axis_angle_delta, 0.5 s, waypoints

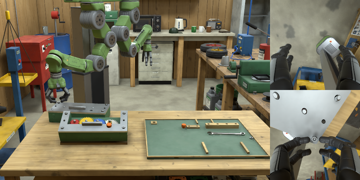R 34 -474 931, -10 7 -99, -60 -80 0, 21, tips 18 -19 130, 18 18 130, -18 18 131, -18 -18 130. L 69 468 978, 0 0 -100, 66 -76 0, 126, tips 18 74 147, 18 -74 147, -18 -74 147, -18 74 147. Base. Camera 1211 -1559 1498, -50 81 -31, 85 53 0

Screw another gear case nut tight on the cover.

right position: -0.2 -1.9 0.0; rotation: 0.00 0.00 1.00 63.2; gripper: 2.1; thumb: 0.0 0.0 0.0; index: 0.0 0.0 0.0; middle: 0.0 0.0 0.0; ring: 0.0 0.0 0.0
left position: 0.0 0.0 0.0
base: 0.0 0.0 0.0
